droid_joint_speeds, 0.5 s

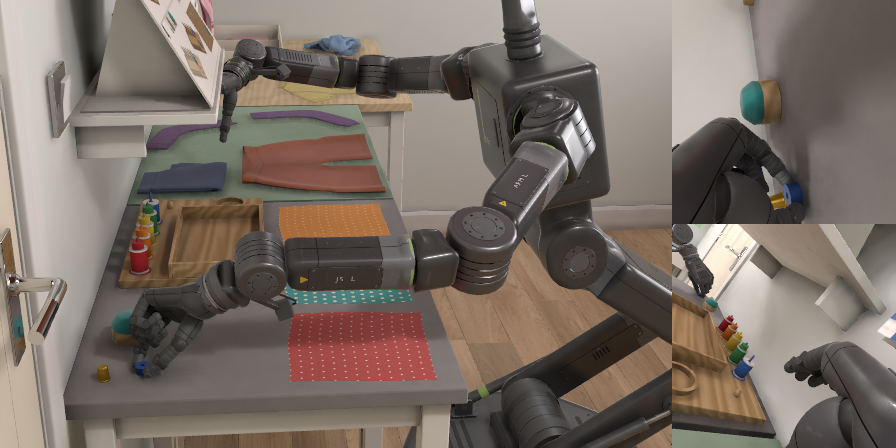R joints 79 54 -55 72 132 -57 -63, 641 -258 910, 27 50 -82, 39 72 57, 96, tips 15 -12 123, 21 106 124, 4 106 125, -13 107 122, -28 104 102. L joints 75 54 -55 58 89 -38 -82, 724 492 793, 58 40 -71, -56 83 1, 8, tips 15 -30 124, 15 -62 125, 7 -43 71, -10 -41 62, -21 -39 56. Torso joints 157. Base. Camera 580 1683 1478, -9 -92 -38, -99 10 0

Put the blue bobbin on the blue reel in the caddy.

[0.00, 0.00, 0.00, 0.00, 0.00, 0.00, 0.00, 0.00, 0.000, 0.000, 0.000, 0.000, 0.000, 0.000, 0.000, 0.000, 0.000, 0.000, 0.000, 0.000, 0.000, 0.000, 0.000, 0.07, 0.03, 0.00, 0.06, -0.05, -0.07, 0.09, 1.00, 0.000, 0.000, 0.000, 0.000, 0.000, 0.000, 0.000, 0.000, -0.003, 0.000, -0.002, -0.003, -0.001, -0.002, -0.003, 0.000, 0.000, 0.000, 0.000]
